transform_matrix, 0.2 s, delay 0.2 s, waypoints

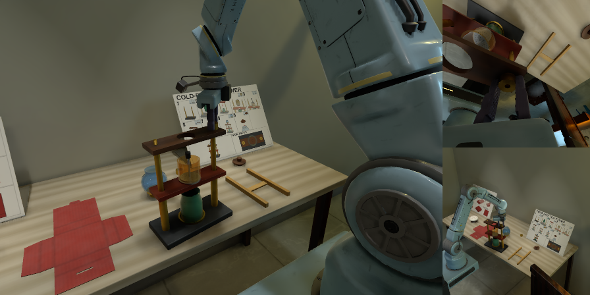R 536 -33 273, 1 0 -100, 73 -68 0, 26. Camera -17 282 477, 78 -48 -40, -52 -85 -1
matrix: 0.684 0.729 0.006 0.536 0.729 -0.684 0.000 -0.033 0.004 0.004 -1.000 0.273; gripper: 0.026

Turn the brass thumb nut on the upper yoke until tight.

matrix: 0.791 0.612 0.005 0.533 0.612 -0.791 -0.001 -0.034 0.004 0.004 -1.000 0.273; gripper: 0.000
